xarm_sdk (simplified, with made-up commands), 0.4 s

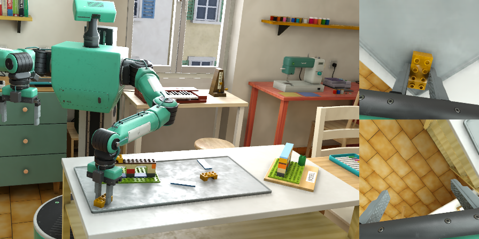R 633 -87 1000, 0 1 -100, 0 100 1, 110. L 778 262 806, 0 0 -100, 37 93 0, 31. Base. Camera 2073 570 1514, -95 -6 -29, -9 99 9
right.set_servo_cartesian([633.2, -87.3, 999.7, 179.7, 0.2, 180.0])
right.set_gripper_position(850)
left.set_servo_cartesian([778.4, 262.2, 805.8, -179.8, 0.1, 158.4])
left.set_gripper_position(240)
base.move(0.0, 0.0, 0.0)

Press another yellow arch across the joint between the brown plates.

right.set_servo_cartesian([633.1, -87.4, 999.8, 179.7, 0.2, 180.0])
left.set_servo_cartesian([777.8, 262.5, 815.5, -180.0, 0.2, 158.1])
left.set_gripper_position(0)
